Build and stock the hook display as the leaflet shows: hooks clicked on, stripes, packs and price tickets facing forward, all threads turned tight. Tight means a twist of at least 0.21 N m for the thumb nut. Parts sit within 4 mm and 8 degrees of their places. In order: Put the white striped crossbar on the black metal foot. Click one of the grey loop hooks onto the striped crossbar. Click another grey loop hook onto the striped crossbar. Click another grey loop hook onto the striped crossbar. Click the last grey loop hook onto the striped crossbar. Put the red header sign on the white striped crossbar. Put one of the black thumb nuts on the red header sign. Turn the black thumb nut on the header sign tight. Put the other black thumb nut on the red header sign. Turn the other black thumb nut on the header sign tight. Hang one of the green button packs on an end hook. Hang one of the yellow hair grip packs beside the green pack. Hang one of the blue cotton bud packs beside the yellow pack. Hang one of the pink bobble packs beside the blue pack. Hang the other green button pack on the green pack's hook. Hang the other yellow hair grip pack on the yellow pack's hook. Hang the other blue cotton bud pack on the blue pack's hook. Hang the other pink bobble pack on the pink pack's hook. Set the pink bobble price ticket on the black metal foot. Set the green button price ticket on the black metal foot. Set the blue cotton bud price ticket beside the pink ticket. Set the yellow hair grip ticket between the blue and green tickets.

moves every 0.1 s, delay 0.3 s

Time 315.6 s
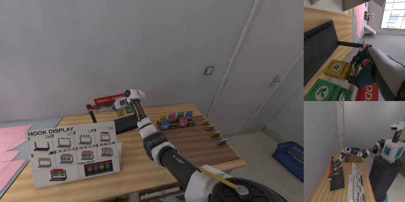C535 R440623403463566565413500450030t515525624i524569625m507570625r490541566l479540559e505606314 E469533

R502495493
R503495492
hold
R500498498
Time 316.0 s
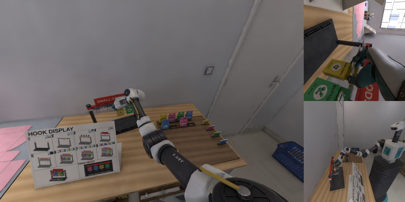C535 R440623403463566565413500450030t515524624i524569625m507570625r490541566l479540559e505607314 E469533

hold
hold
R502487493t500488500i500512500m500512500
R507476487t500484500i500516500m500516500
R520470482501501501500
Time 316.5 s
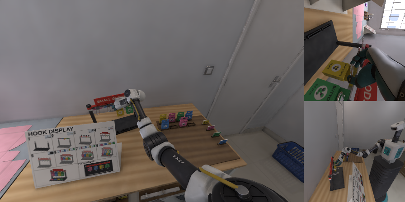C535 R440622402463566565413500450030t515524624i524569625m507570625r490541566l479540559e505607313 E469533

R534473480500503502500
R549484481500504502500
R559499484500505502500
R562512486500505501500
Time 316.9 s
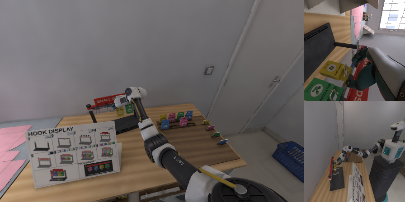C535 R446613397463565566413500451059t515510625i524584625m507585625r490541566l479540559e511613311 E469533

R562517487500506501500
R560520488500506501500
R560522488500506500500
R559522488500506499500
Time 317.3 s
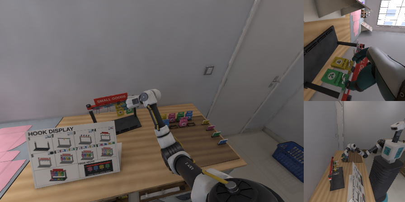C535 R470614391466564569409498458061t515509624i524585625m507585625r490541566l479540559e537624307 E469533

R560522488500506499500
R559524490499506498500
R557525492499506498500
R552526495499506498500
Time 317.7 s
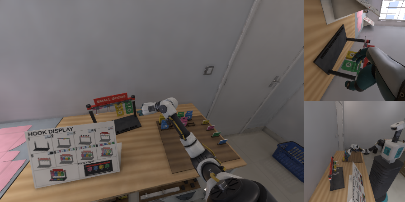C535 R496624386473564572406498467061t515509624i524585625m507585625r490541566l479540559e574619298 E469533

R545527498499506498500
R537527502500506499500
R528525505501505499500
R515522506
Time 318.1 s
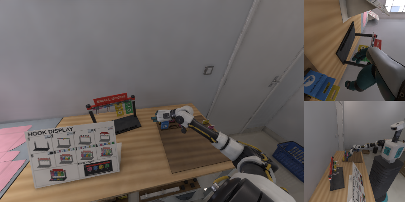C535 R519635383481566573403500475061t515509624i524585625m507585625r490541566l479540559e600596292 E469533

R503518504
R498509502
R498502500
R499499499500501500500
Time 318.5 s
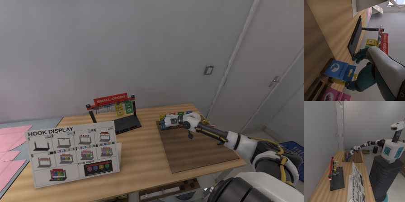C535 R530646385486566574402500481062t515509624i524585625m507585625r490541566l479540559e600597289 E469533

hold
hold
R497505505500499500500
R496512509500498500500
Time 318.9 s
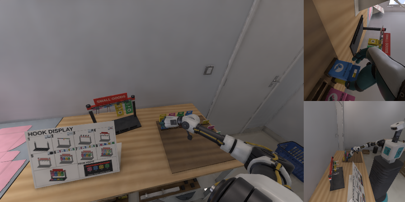C535 R529648386486566574402500481062t515509624i524585625m507585625r490541566l479540559e599599289 E469533

R495513510
R496509507
R498504503
R499500500
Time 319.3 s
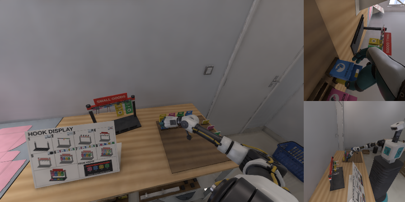C535 R529652388485566574402500480062t515509624i524585625m507585625r490541566l479540559e594607289 E469533

hold
hold
Rt500506500i500495500m500495500
hold
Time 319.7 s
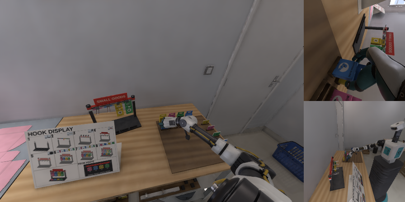C535 R528654390485566574402500480062t515509624i524585625m507585625r490541566l479540559e592610289 E469533

Ri500495500m500495500
Rt500503500i500499500m500499500
Rt501514499i499494500m500495499r500500498l500500498
Rt501525496i499489499m499490498r500500497
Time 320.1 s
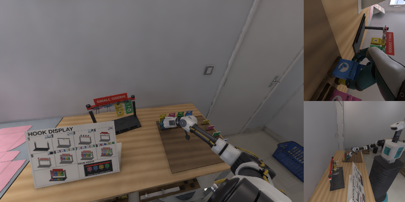C535 R528654390485566574402500480054t515512624i524581625m507581625r490541566l479540559e592610289 E469533

Rt502529494i499486498m499487497l500500497
Rt502525494i499487498r500500497
R499492499t501522495r500500497l501500498
R499480499t501518497i499490499m500490498l501501498
R488475497500498500500t500514498i500492499m500492499r500500497l500501498
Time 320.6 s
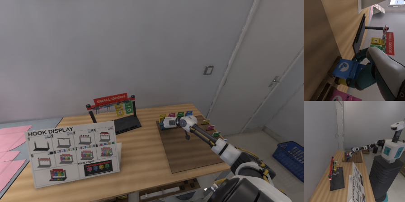C535 R528654390485566574402500480050t515516624i524581625m506581625r490540563l479540557e592610289 E469533

R468479493499496501500t500511499i500494500m500494499l500500498
R450485491499495502500t500508499i500495499m500496499r500500497l500500498
R440490491499494502500t500506500i500496500l500500498
R435492492500494502500m500497500r499501498l500501499
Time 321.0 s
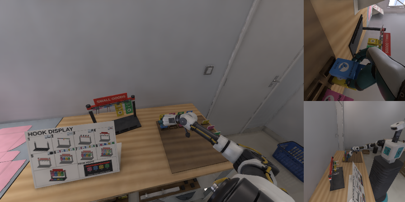C535 R522646389482566573403500477051t515515624i524580625m506581625r490540560l479540554e591609291 E469533

R433492493500494502500t500509499m500496500
R434493493499494501500t501514498i499494499m500494499r500502499l500501499
R434493493499495500500t501516498i499493500m500493499
R435492493499495500500t501515498i499492499r500501499
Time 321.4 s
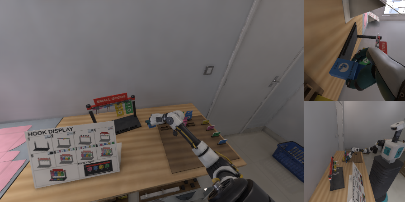C535 R496643386474566571405497469052t515513625i524580625m506581625r490541558l479541552e566628292 E469533

R435491493499495500500t501513498i499493499r499501499
R435490493500496500500l500500499
R436488492500497499500t501511499i500494500m500494499
R437485493500497499500i500495500m500495499
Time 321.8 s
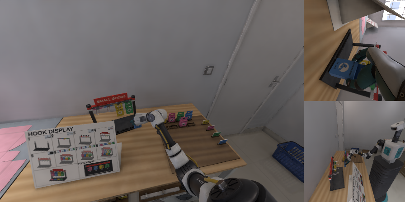C535 R468640383469567567408496461051t515514624i524580625m506580625r490542557l478542552e533633294 E469533

R441481495501498499500t501511499
R449480497502500498500t500510499
R459479499503501498500
R470482502503501499500
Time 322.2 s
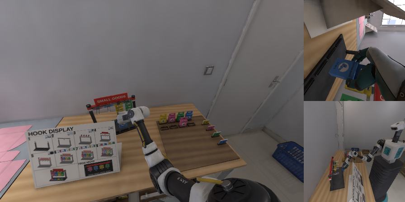C535 R442635381467567566410497458051t515514624i524580626m507580625r489543556l478542551e507627293 E469533

R480489505502501500500
R489496505501501500500
hold
hold
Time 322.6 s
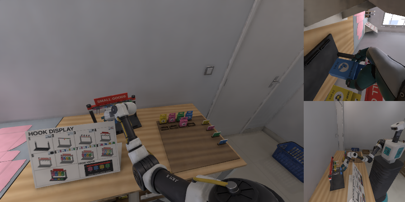C535 R429629383469566569409500459051t515514624i524580626m507580625r489543556l478542551e495620294 E469533

hold
hold
R497498505
R495498512
R493498517
